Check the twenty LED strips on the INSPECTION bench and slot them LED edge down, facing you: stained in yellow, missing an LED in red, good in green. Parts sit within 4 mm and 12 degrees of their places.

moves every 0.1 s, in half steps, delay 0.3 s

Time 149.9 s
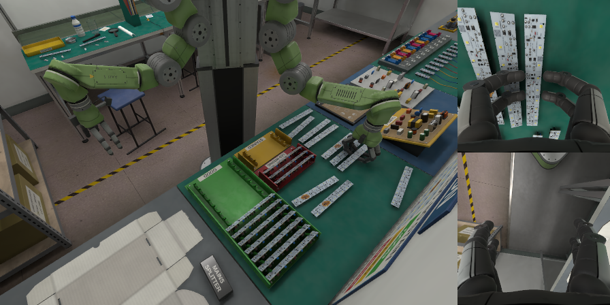C548 R381650401500600500578500438126t518426647i518574647m482574647r482426647e438610447 L621687405500600500562500422026t518521631i518480630m482480630r482521631e559626451

Lt500499498i500504498m500504498r500496498
Li500505497m500505497r500494497
L499504503t500498498r500494497
L499492503
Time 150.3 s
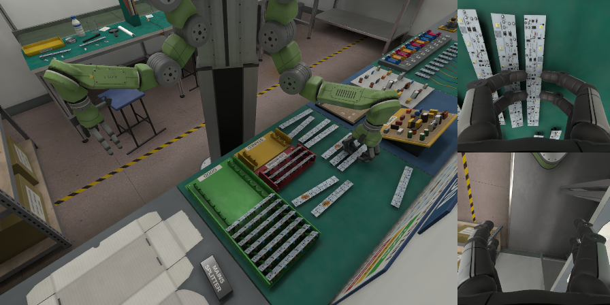C548 R381650401500600500578500438126t518426647i518574647m482574647r482426647e438610447 L621687406500600500562500421019t518517631i518483631m482483631r482517631e559626451

L499476503i500505498m500505498
L501446502i500506498m500506498r500493497
L498424501t500496498i500507497m500507497r500492496
L490404495499508498500m500508497r500491496
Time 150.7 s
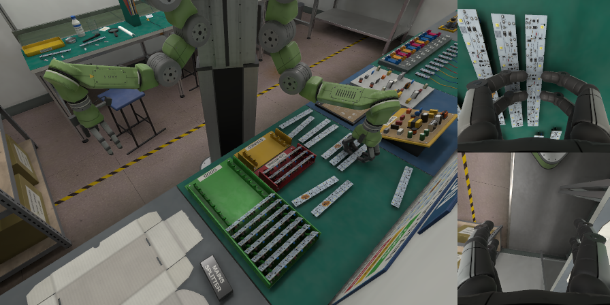C548 R381650401500600500578500438126t518426647i518574647m482574647r482426647e438610447 L621687406500600500562500421019t518518630i518483630m482483630r482518631e559626451

L473402483499520498500
L447422460496544498500
L421452440495566496500m500508496
L409478432496578493500
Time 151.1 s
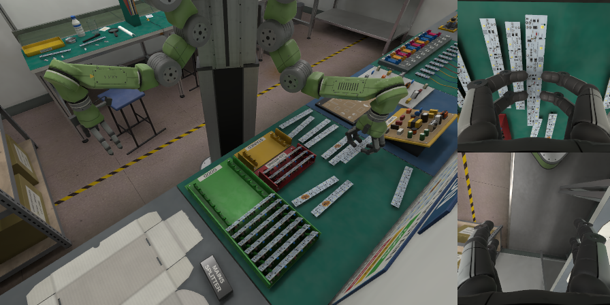C548 R381650401500600500578500438126t518426647i518574647m482574647r482426647e438610447 L620673405501600500560499420019t518518630i518483630m482483630r482518631e559623451

L402492428495580491500
L401498430495580489500
L400500432494580487500
L401500434493580485500
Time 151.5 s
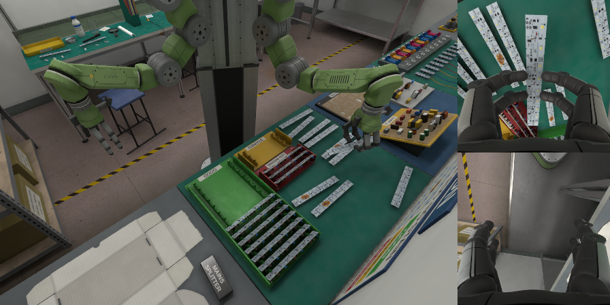C548 R381650401500600500578500438126t518426647i518574647m482574647r482426647e438610447 L609662397504600497530496405019t518518630i518483630m482483630r482518631e554620452

L400500437493580481500
L400500439494580478500
L399502442494578475500
L397500443496576474500
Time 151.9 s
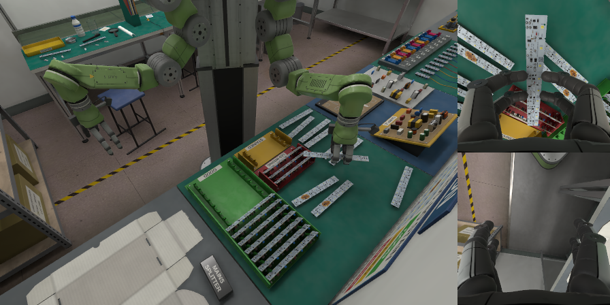C548 R381650401500600500578500438126t518426647i518574647m482574647r482426647e438610447 L586661380510599489467493406019t518518630i518483630m482483630r482518631e549621454

L398500445497576472500
L399500449496574467500
L398500452497572464500
L397500455499572461500
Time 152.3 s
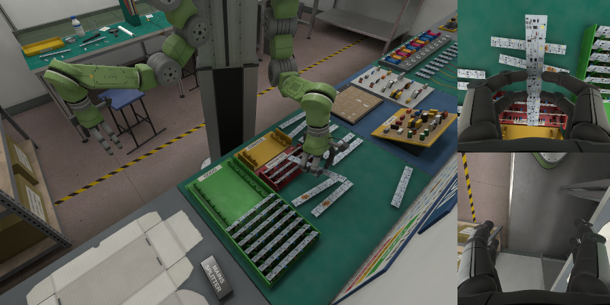C548 R381650401500600500578500438126t518426647i518574647m482574647r482426647e438610447 L568662369518596480426500433019t518518630i518483630m482483630r482518631e546622455

L398502457503570458500
L399502461503568456500
L401500465504566453500
L401502469505564450500
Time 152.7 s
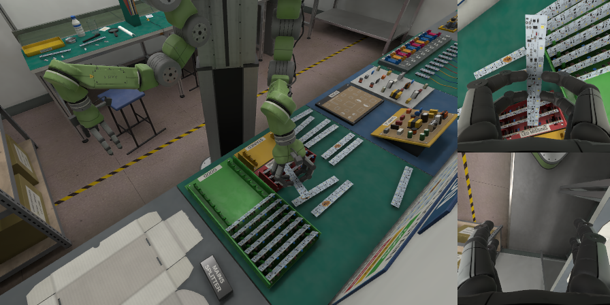C548 R381650401500600500578500438126t518426647i518574647m482574647r482426647e438610447 L544662357529590466404525484019t518518630i518483630m482483630r482518631e544622452

L404504470505560447500
L406516473507556446500
L415530477507548451500
L447552486506532468500
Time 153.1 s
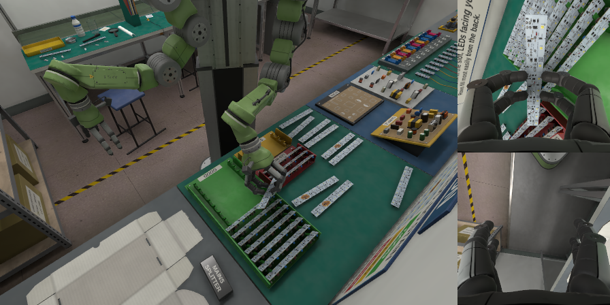C548 R381650401500600500578500438126t518426647i518574647m482574647r482426647e438610447 L524662349539579453421555528019t518518630i518483630m482483630r482518631e537621445

L480564494503514486500
L500558500
L504540502
L504520502
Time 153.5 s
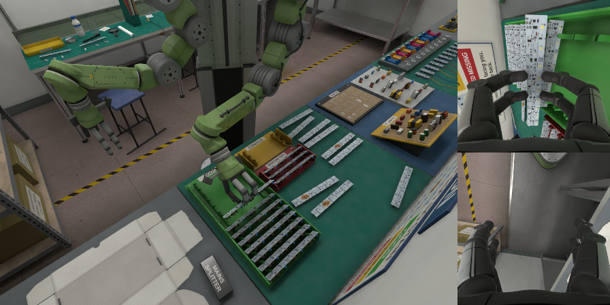C548 R381650401500600500578500438126t518426647i518574647m482574647r482426647e438610447 L508666344547568443455574551019t518518630i518483630m482483630r482518631e528620439

hold
hold
hold
hold
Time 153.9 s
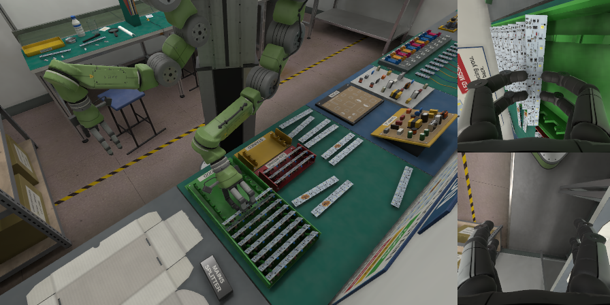C548 R381650401500600500578500438126t518426647i518574647m482574647r482426647e439610447 L507677344547567442459575552019t518518630i518483630m482483630r482518631e527621438

L500504507501500502500
L496510509502500503500
L494514513
L493514511
L493512511
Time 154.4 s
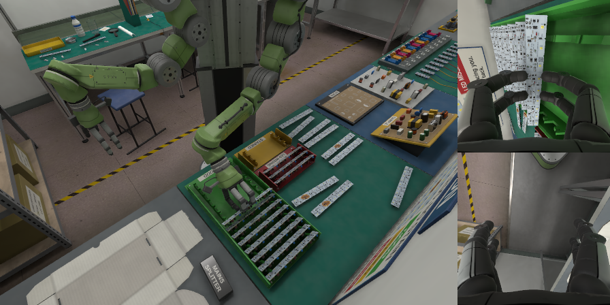C548 R381650401500600500578500438126t518426647i518574647m482574647r482426647e438610447 L507677344546567442458574553019t518518630i518483630m482483630r482518631e527621438

L495510510
hold
Lt500497499i500508496m500509495
L500502504
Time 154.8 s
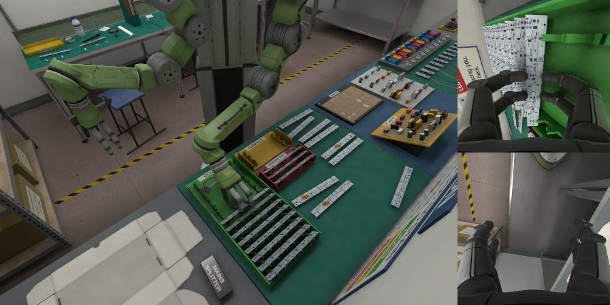C548 R381650401500600500578500438126t518426647i518574647m482574647r482426647e438610447 L505680346546568443458573553019t518518630i518483630m482483630r482518631e526621438

hold
hold
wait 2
L499502503t500499499i500504498m500505497r500496498
Lt500501500i500501500m500501500r500499500
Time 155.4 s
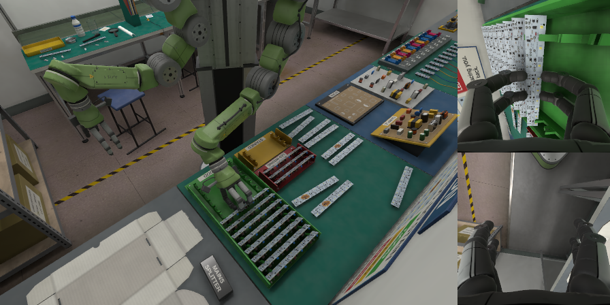C548 R381650401500600500578500438126t518426647i518574647m482574647r482426647e438610447 L505681346546568443458573553019t518517630i518483631m482483631r482517631e526621439

Li500499500m500499500r500501500
L499502505t500502500i500498500m500498500r500502500
L495492510t500503500i500498500m500498500r500504500
L492478514t500504500i500498500m500498500r500504500
L495452519499496505500i500498499m500498499
L507436524496488512500m500498500r500502500
L533446531490470530500i500499500
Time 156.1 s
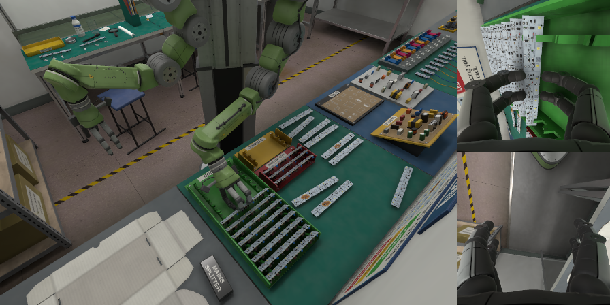C548 R381650401500600500578500437126t518426647i518574647m482574647r482426647e438610447 L504681347546568443458573553023t518519630i518480631m482480631r482519631e526621439

L560468536483452545500
L573484539483442553500
L573490539483438553500
L573494539484436550500
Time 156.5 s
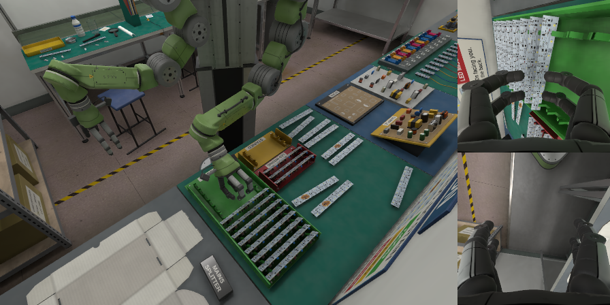C548 R381650401500600500578500437126t518426647i518574647m482574647r482426647e438610447 L505670352544571445445570546028t518522630i518478630m482478631r482522631e530621443

L573498539487434548500
L572498541489432547500
L572498541489432544500
L572498541490430541500
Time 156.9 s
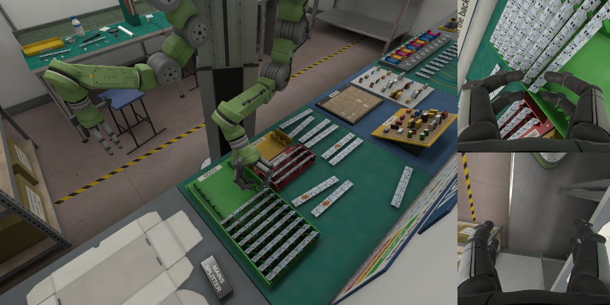C548 R381650401500600500578500438126t518426647i518574647m482574647r482426647e438610447 L518668359537579452414549513029t518522630i518478631m482478631r482522631e541623453

L573498539493428539500
L573498539495428538500
L573500539497428537500
L572500541499426533500
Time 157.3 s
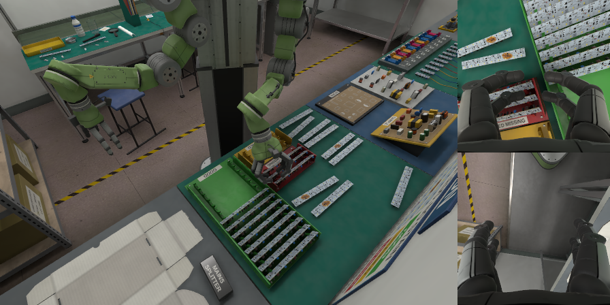C548 R381650401500600500578500438126t518426647i518574647m482574647r482426647e438610447 L535668368529588463409513460028t518522630i518478631m482478631r482522631e546624461

L572498541501424532500
L571498539502424529500
L573500539504422526500
L574500541507422524500
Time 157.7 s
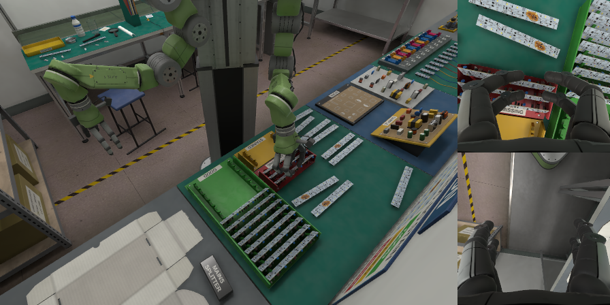C548 R381650401500600500578500438126t518426647i518574647m482574647r482426647e438610447 L548668375521594473436492424028t518522630i518478631m482478631r482522631e547624467

L578500544507422524500
L585504547510424520500
L591508550510430517500
L591510550510440513500
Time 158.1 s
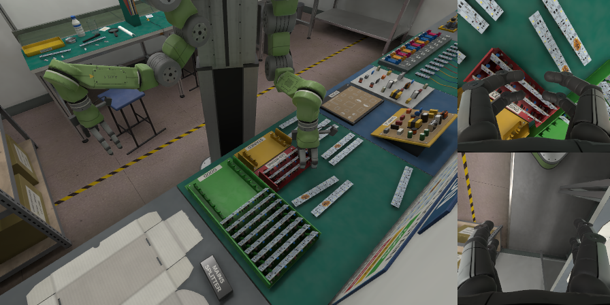C548 R381650401500600500578500438126t518426647i518574647m482574647r482426647e438610447 L562668383513598484488485402028t518522630i518478631m482478631r482522631e545624468

L588512547510452508500
L581514544508466505500
L573514542505478501500
L566514539504488500500
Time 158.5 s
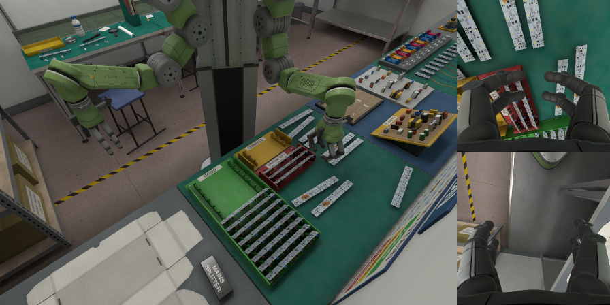C548 R381650401500600500578500438126t518426647i518574647m482574647r482426647e438610447 L582670394502600495545494411028t518522630i518478631m482478631r482522631e544623463

L561516535503494498500
L559516534502498499500
L556516534
L558514533
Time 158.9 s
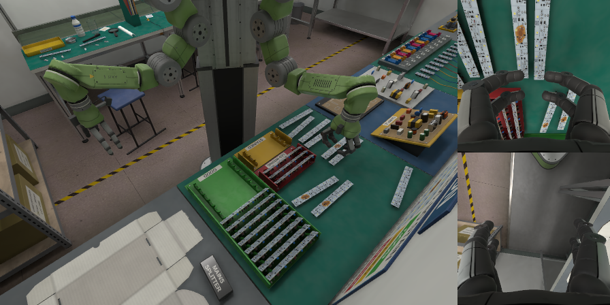C548 R381650401500600500578500438126t518426647i518574647m482574647r482426647e438610447 L597672403500600499561499421028t518522630i518478631m482478631r482522631e547623460

L555514532
L544512527
L531508521
L518504510
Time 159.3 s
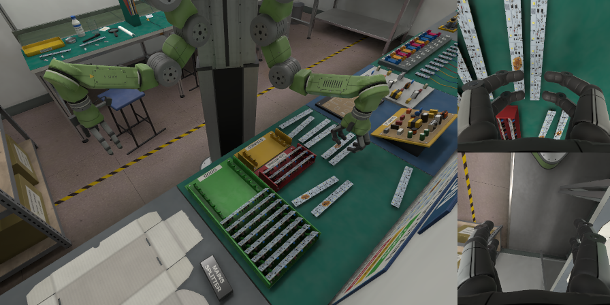C548 R381650401500600500578500438126t518426647i518574647m482574647r482426647e438610447 L609676409499600499562500422028t518522630i518478631m482478631r482522631e550624457

hold
hold
hold
hold
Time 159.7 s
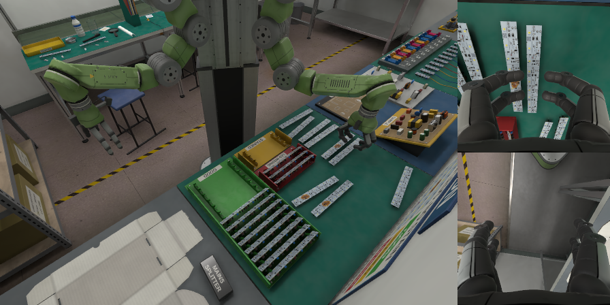C548 R381650401500600500578500438126t518426647i518574647m482574647r482426647e438610447 L617678413500600500562500422028t518522630i518478631m482478631r482522631e553624456

L497510502
L493522500
L492534498
L495538499
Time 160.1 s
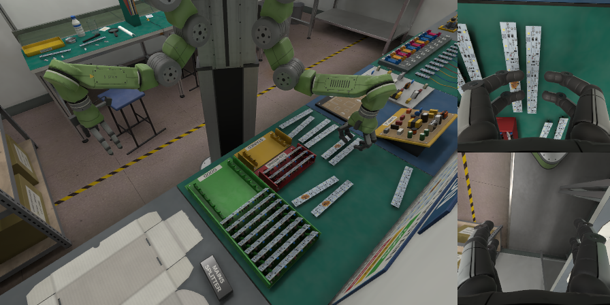C548 R381650401500600500578500438126t518426647i518574647m482574647r482426647e438610447 L617678413500600500562500422028t518522630i518478631m482478631r482522631e553624456

L496536500
L497528502
L499514503
L499506503
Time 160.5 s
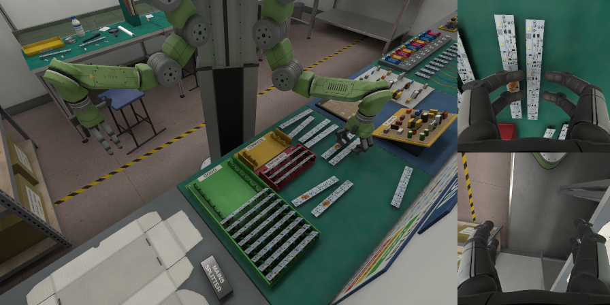C548 R381650401500600500578500438126t518426647i518574647m482574647r482426647e438610447 L615684413500600500562500422028t518522630i518478631m482478631r482522631e552625456

hold
Li500498501m500498501
hold
Li500497502m500497502
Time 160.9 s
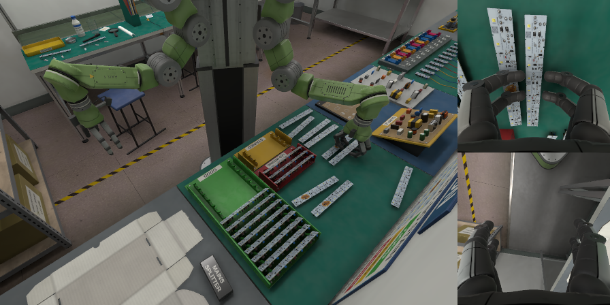C548 R381650401500600500578500438126t518426647i518574647m482574647r482426647e438610447 L615687413500600500562500422027t518522630i518480630m482480630r482522631e552626456

hold
Li500496502m500496502
Lm500496502
Li500496502
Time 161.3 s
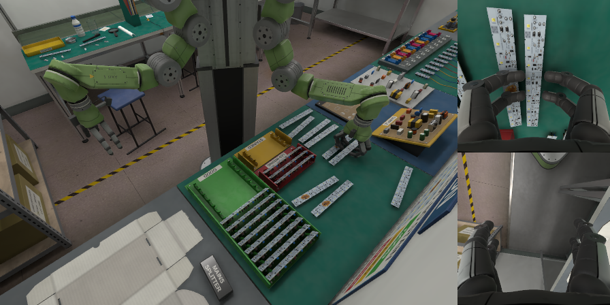C548 R381650401500600500578500438126t518426647i518574647m482574647r482426647e438610447 L615687413500600500562500422027t518522630i518480630m482480629r482522631e552626456

hold
Lm500497502
Lm500497503
hold
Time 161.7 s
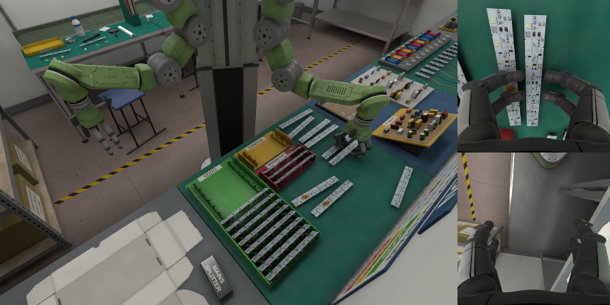C548 R381650401500600500578500438126t518426647i518574647m482574647r482426647e438610447 L615687413500600500562500422028t518522630i518479630m482479630r482522631e552626456

Lt500499500r500499500
Lt500495501i500504501m500504501r500495500
L498508504t500495500i500505500m500505500
Lt500496500m500505500r500495500
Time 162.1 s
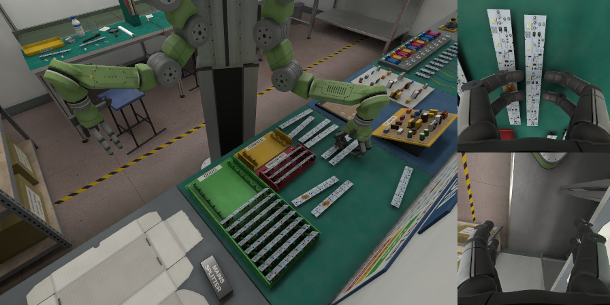C548 R381650401500600500578500438126t518426647i518574647m482574647r482426647e438610447 L615687413500600500562500422029t518522630i518478630m482478630r482522631e552626456

Lt500497500i500504501m500504501r500495500
Lt500502500i500500501m500500501r500499500
Lt500500499i500503499m500503499r500496498
L499508503t500499498i500505498m500505498r500494497
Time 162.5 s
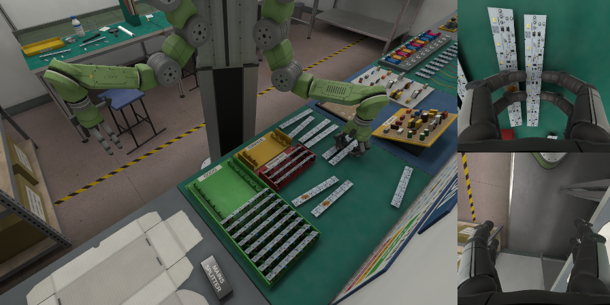C548 R381650401500600500578500438126t518426647i518574647m482574647r482426647e438610447 L615687413500600500562500422020t518518631i518482630m482482630r482518631e552626456

Lr500494497
L499498503
L499486503
L501462502i500504498
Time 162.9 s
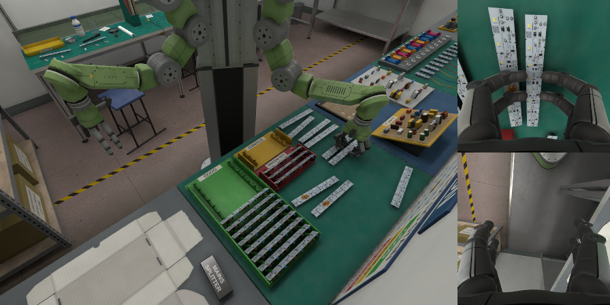C548 R381650401500600500578500438126t518426647i518574647m482574647r482426647e438610447 L615687413500600500562500422019t518518630i518483630m482483630r482517630e552626457

L501436502
L488424491
L467422476497500499500
L443440457495500496500
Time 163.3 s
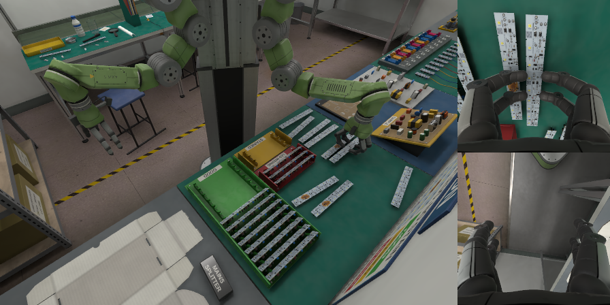C548 R381650401500600500578500438126t518426647i518574647m482574647r482426647e438610447 L615683413500600500562500422019t518518630i518483630m482483630r482517631e551626457

L427466442494500494500
L418488435492500495500
L414498436492500495500
L414500436490500495500
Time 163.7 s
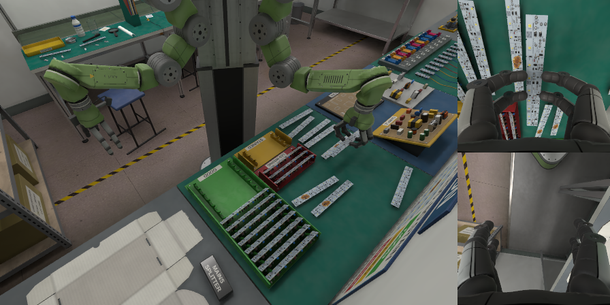C548 R381650401500600500578500438126t518426647i518574647m482574647r482426647e438610447 L607669407503600497562496422019t518518630i518483630m482483630r482517631e549623458

L412502437489500493500
L410502438489500493500
L409500439486500492500
L408500441485500491500m500505497
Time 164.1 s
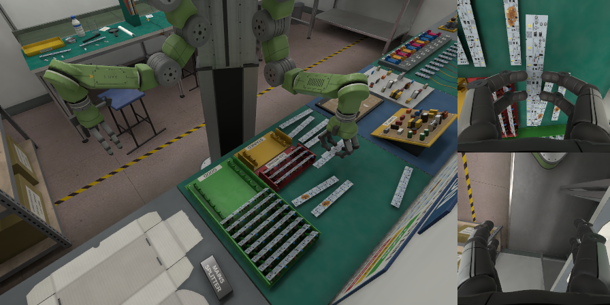C548 R381650401500600500578500438126t518426647i518574647m482574647r482426647e438610447 L589668393508599492562489422019t518518630i518483630m482483630r482517631e545624461

L406500443484500489500t500498499i500505497m500506497r500493497
L406500445481500488500i500506497m500507496r500492497
L405502448481502488500t500497498i500507496m500508496r500491496
L403500449481502488500
